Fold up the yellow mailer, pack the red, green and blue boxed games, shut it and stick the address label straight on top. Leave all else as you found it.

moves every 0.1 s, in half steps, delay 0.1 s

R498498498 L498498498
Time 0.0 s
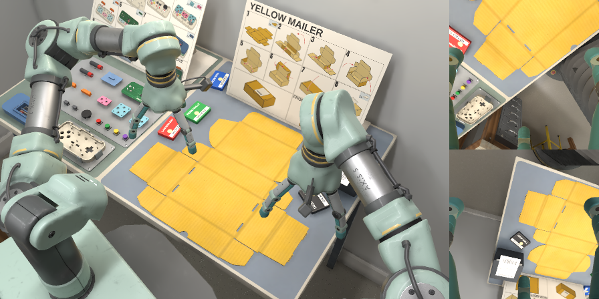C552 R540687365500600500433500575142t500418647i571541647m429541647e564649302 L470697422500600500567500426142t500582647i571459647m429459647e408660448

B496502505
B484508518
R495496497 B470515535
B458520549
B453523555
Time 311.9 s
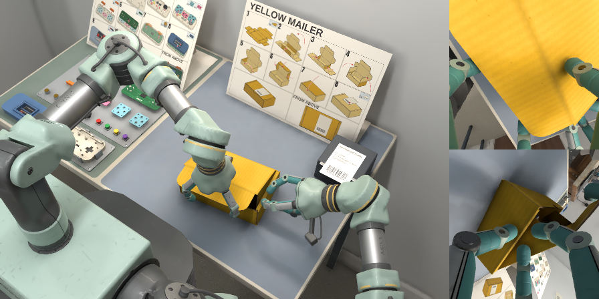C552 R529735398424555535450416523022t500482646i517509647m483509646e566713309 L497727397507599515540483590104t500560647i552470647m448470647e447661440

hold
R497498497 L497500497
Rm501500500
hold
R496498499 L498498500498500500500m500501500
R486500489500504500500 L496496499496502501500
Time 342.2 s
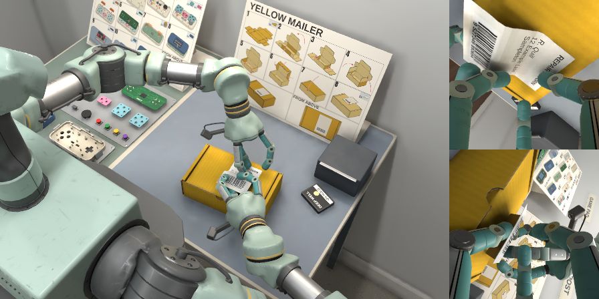C552 R507727406475527593505404529026t500477647i517510647m484510646e560693295 L519731420525588460453547575038t500527646i523486647m476486647e434674447

Li502499500
Rt500502500
Rt500502500
R498498500m497501502 Lt500517504
R494496490m496501502 Li503499501
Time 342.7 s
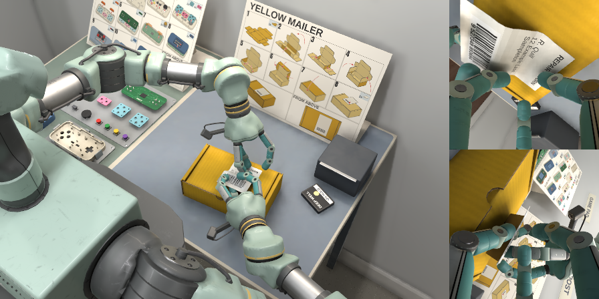C552 R507727406475527593505404529023t500480647i517510647m484510646e560693295 L519731420525588460453547575038t500527646i523486646m476486647e434674447

R489496483
R485494476
R483494474m501500499e499496485 Lt500516504i500501500
R484494472m502499499e499494485 Li499501500
R489494473500496500500t500499500
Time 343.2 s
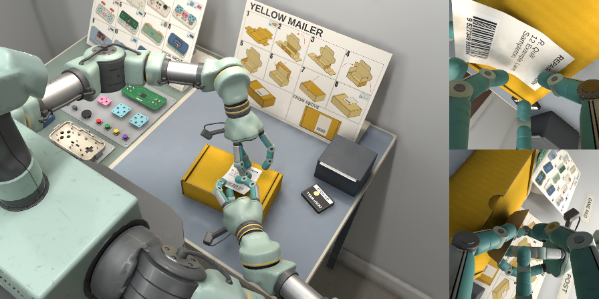C552 R505726401476527593505404529025t500481647i517510647m481511647e559693292 L519731420525588461453547575040t500527646i526486647m476486647e434674447

R519486469500482500500
R546478465500468500500
R568472461500458500500
R572474460500454500500 L496508501t500516503
R572474458498452500500 L495498503
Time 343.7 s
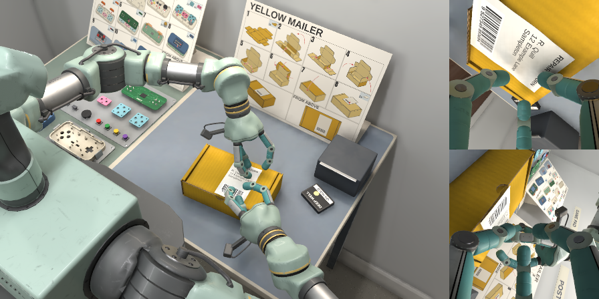C552 R512723394459527587499404529025t500480647i517510647m482510647e561684283 L519731420525588461453547575039t500527646i525486647m476486647e434674446

R568472461498456500500 L495484503
R545476473500468500500 L493472503
L493466503t500510502
R499494496 L494470499498500500500t500502501
L495478497500500500500t500490499
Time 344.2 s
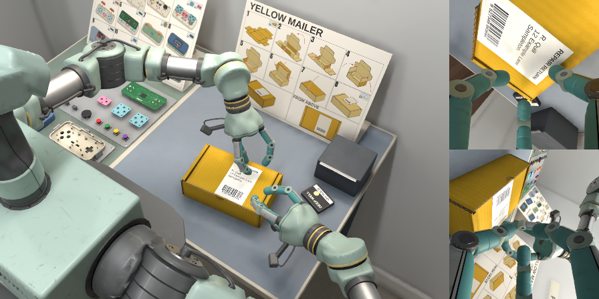C552 R523719387439527574492405529025t500480647i517510647m482510647e561679277 L519727421525588460452547575049t500541649i525486647m476486647e434672447

L488490489511500506500t500488498
L481500482521500515500t500490498
L476504476531500519500
L474506476532500521500t500498499
L473506476534500522500
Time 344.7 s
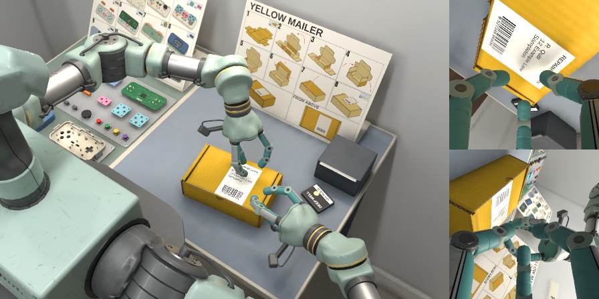C552 R523719387438527574492404528025t500480647i517510647m482510647e561679277 L516726418517594472449533580041t500529647i525486647m476486647e436667447

L473506476534500522500
L474506476534502522500
L476510476531502519500
L481520484522500513500
L490530492
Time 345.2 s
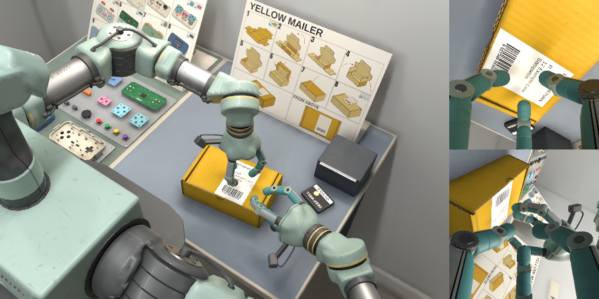C552 R523719387438527574492404528025t500480647i517510647m482510647e561679277 L510729413501600497447504585040t500528647i525486647m476486647e445659443

L494532499
L496530501
L496518499
hold
hold
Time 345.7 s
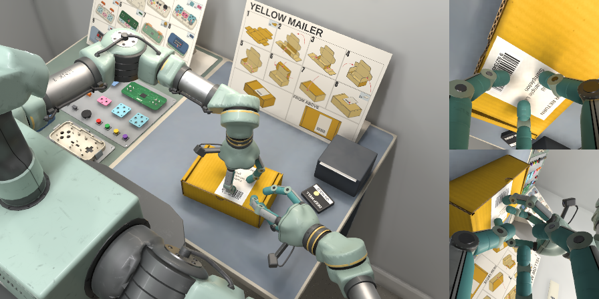C552 R522719387438527574492404528025t500480647i517510647m482510647e561679277 L510734413500600500446500584040t500528646i525486647m476486646e446661442

hold
Lt500499501m499500501
L496504499
L496494499
L496480499
L498468500m499500500
L498460500
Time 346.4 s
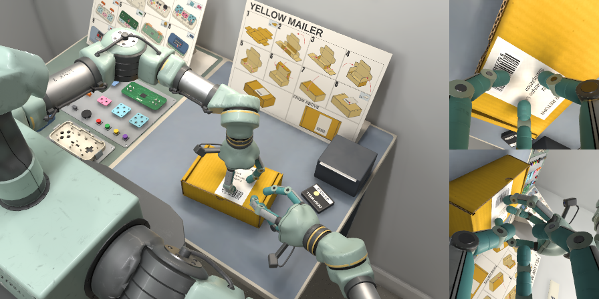C552 R523719387438527574492404528025t500480647i517510647m482510647e561679277 L510733413500600500446500584040t500528647i525486647m476486647e447660442

L497460497
L487460501498498500500
L451462516491490492500
L406466535485478484500
L373468546478470477500
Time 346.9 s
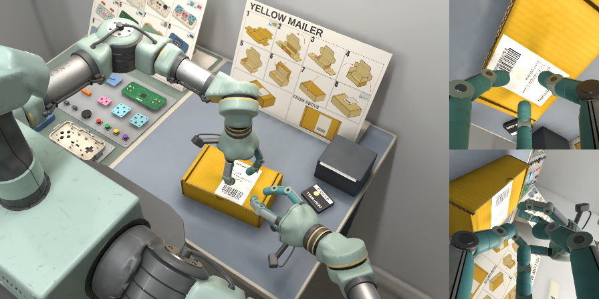C552 R523719387438527574492404528025t500480647i517510647m482510647e561679277 L508725414501600498445502583040t500527647i525486647m475486647e444655444

L360468550477468475500
L361468548477468475500e300522555
L363468546477466475500e297522532
L366468545477466475500
L365468547476466476500
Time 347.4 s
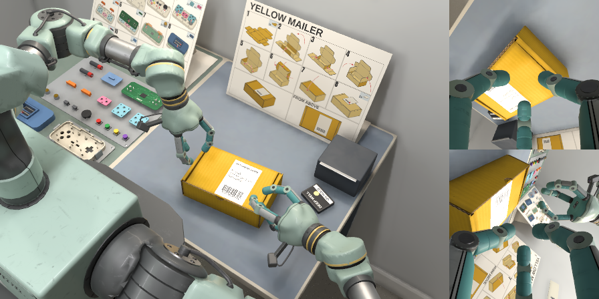C552 R522719387438527574492404528025t500480647i517510647m482510647e561679277 L479718424522596485429527566040t500527647i525486647m475486647e401660460

L363470548478468477500
L371472546478470477500
L409480532485478483500
hold
L489496502
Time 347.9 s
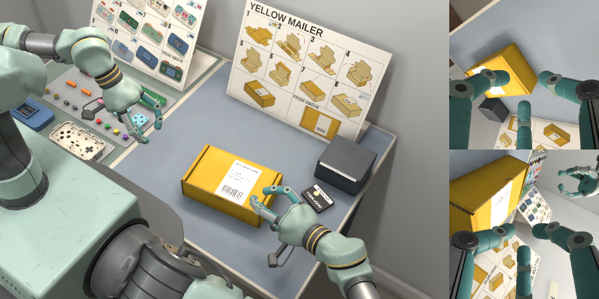C552 R522719387439527574492404528025t500480647i517510647m482510647e561679277 L452712434544587477423549542040t500527647i525486647m475486647e357663453

hold
hold
hold
R497496497
R497496495
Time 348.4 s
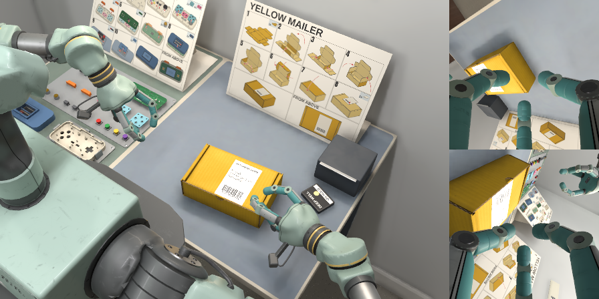C552 R523719387438527574492404529025t500480647i517510647m482510647e561679277 L451712434545587477423550540040t500527647i525486647m475486647e354663452

R497496495
hold
hold
L498498498
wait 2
R523478470t500492500i507504500m494504500
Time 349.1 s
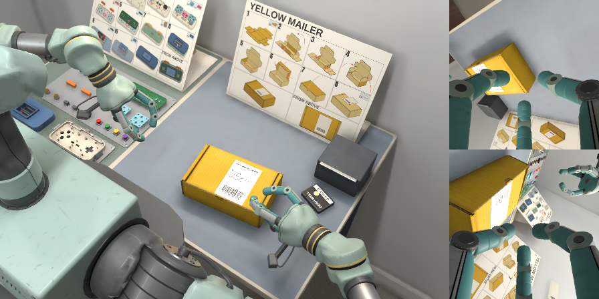C552 R522719387439527574492404528025t500480647i517510647m482510647e561679277 L451712434545587477423550540040t500527647i525486647m475486647e354663452

R549458443t500487500i512507500m489507500
R570444421t500489500
R573442418
R573442418
R569444425
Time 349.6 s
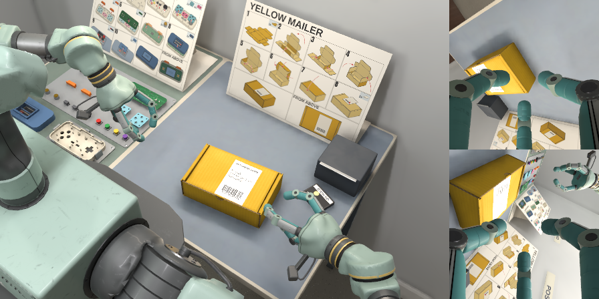C552 R533711375439528574492405529049t500467647i528516647m472516647e561667267 L451712434545587477423550540040t500527647i525486647m475486647e354663452

R546460449
hold
R504494493
R498498498
hold
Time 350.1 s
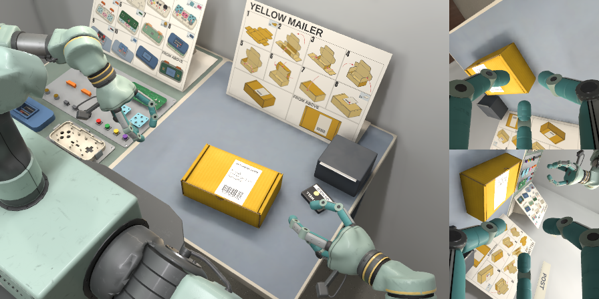C552 R542703365439527574492404528051t500467647i529517647m471517647e559656261 L451712434545587477423550540040t500527647i525486647m475486647e354663452

hold
hold
hold
R498500500
hold
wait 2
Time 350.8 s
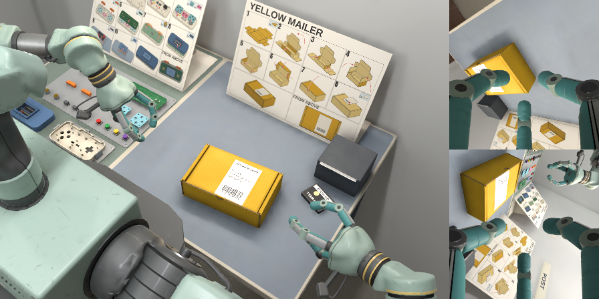C552 R542704365439527574492404528051t500467647i529517647m471517647e559656261 L451712434545587477423550540040t500527647i525486647m475486647e354663452

L545504473502516502500
L592510444502530502500e624514541
R498498500 L627514423502542502500
L634514421503542503500
L634514419504542501500
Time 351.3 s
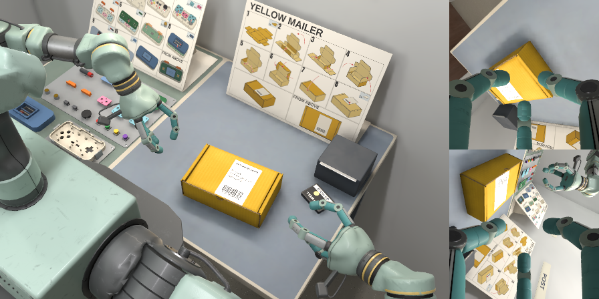C552 R542704366439527574492404529051t500467647i529517647m471517647e559657261 L467714425538587470431549554040t500527647i525486647m475486647e372665457

L632512418504542501500
L626514419502540500500
L621518424502536500500
L610528434502524500500
L595538447
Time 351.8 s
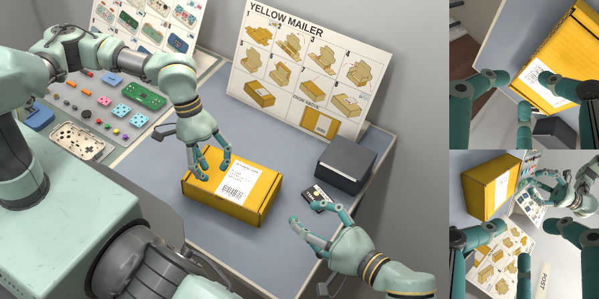C552 R542704365438527574492404528051t500467647i529517647m471517647e559656261 L496718407527589462450547573040t500527647i525486647m475486647e411668457

L567548463
L542552478500500498500
L517548489
L505538497
L498528500
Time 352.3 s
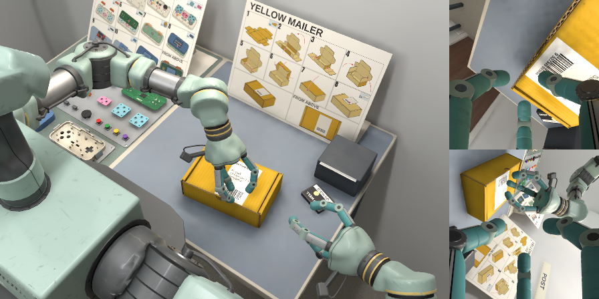C552 R542704365438527574492404528051t500467647i529517647m471517647e559656261 L508729401525589461452546575040t500527647i525486647m475486647e428674450

L498522500
hold
Lt500502500
Lt500504501
L497504497t500505501
Lt500506502
Lt500507502
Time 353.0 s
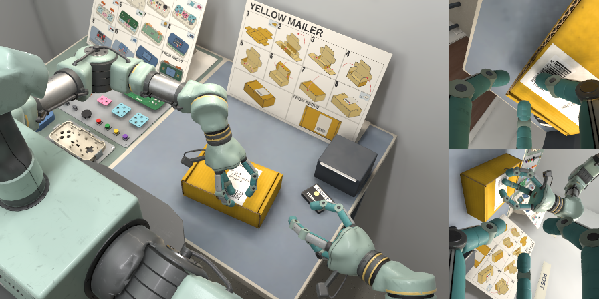C552 R542704365439527574492404528051t500467647i529517647m471517647e559656261 L508732401526589462452546575038t500525645i525486647m475486647e428677449

hold
Lt500508502
hold
L496502499t500513503i503498500m497498500
L496490499t500515503i504497500m496497500
L496478499t500516503
L496468501t500516502
L496462501
L496458499t500499500
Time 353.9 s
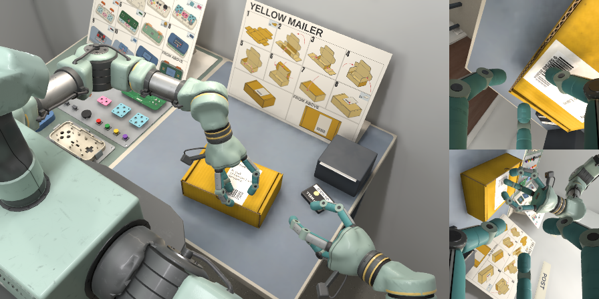C552 R542704365439527574492404528051t500467647i529517647m471517647e559656261 L508730401526589462452546575054t500539648i528484647m472483647e428675449

L489458502500498500500t500492499
L452462522498490500500t500491499e449480526
L409466550498478498500t500494499e397482541
L375468569498470498500
L364468573498466498500
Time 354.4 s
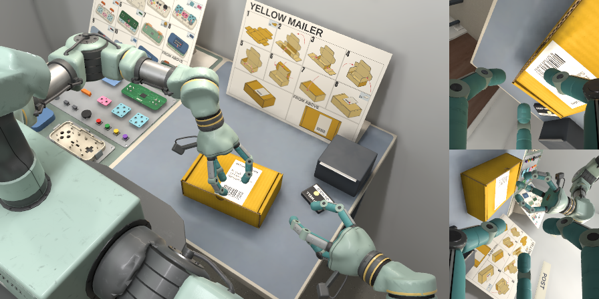C552 R543704365438527574492404528051t500467647i529517647m471517647e559656261 L502721404528588463448547572051t500534647i529483647m471483647e420670454

L364466571496466499500
L368468570496466499500
L370468570498468500500
L370468572498468500500
L368468572498468500500e335466470
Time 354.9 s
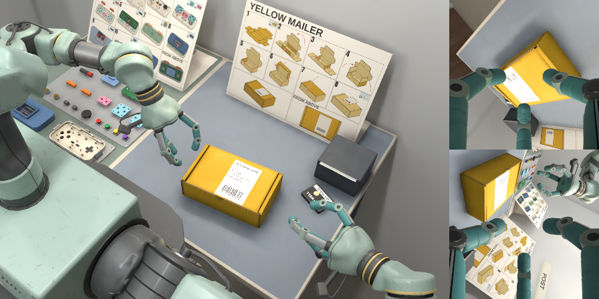C552 R542704365439527574492404528051t500467647i529517647m471517647e559656261 L473715421539587470432549555050t500533647i529483647m471483647e383667459

L375470567498468500500e347464461
L412478546498478500500
L457488521
hold
hold
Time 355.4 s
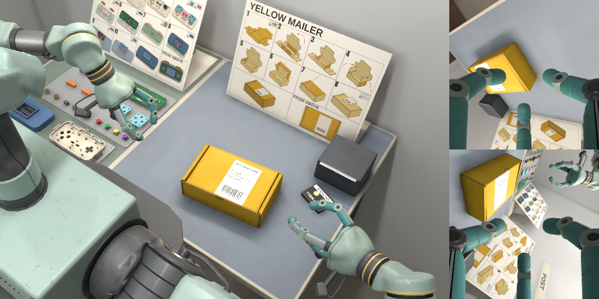C552 R542704365439527574492404528051t500467647i529517647m471517647e559657261 L450709434544587477423550540050t500533647i529483647m471483647e354661452

hold
hold
hold
hold
hold
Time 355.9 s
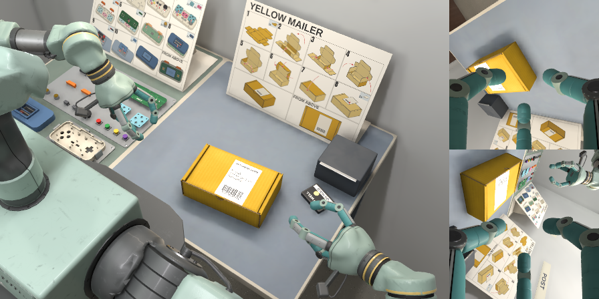C552 R542704365439527574492404528051t500467647i529517647m471517647e559657261 L451709434544587477423550540050t500533647i529483647m471483647e354661452

hold
hold
hold
hold
hold
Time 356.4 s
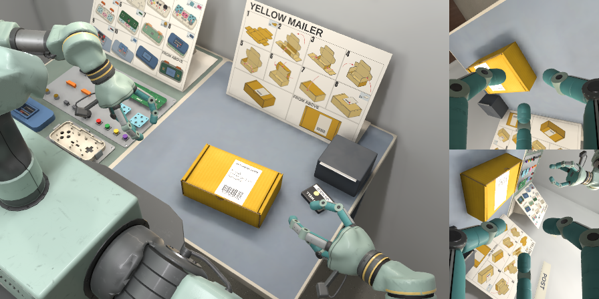C552 R542704365439527574492404528051t500467647i529517647m471517647e559657261 L451709434544587477423550540050t500533647i529483647m471483647e354661452

hold
hold
hold
hold
hold
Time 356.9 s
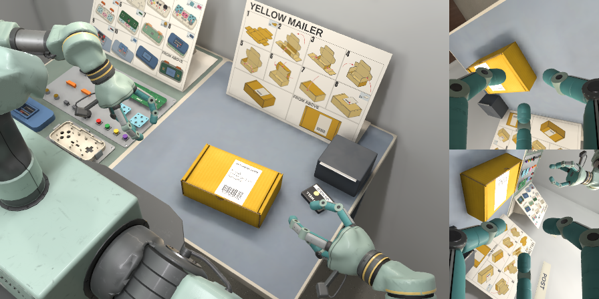C552 R542704365439527574492404528051t500467647i529517647m471517647e559657261 L451709434544587477423550540050t500533647i529483647m471483647e354661452

done
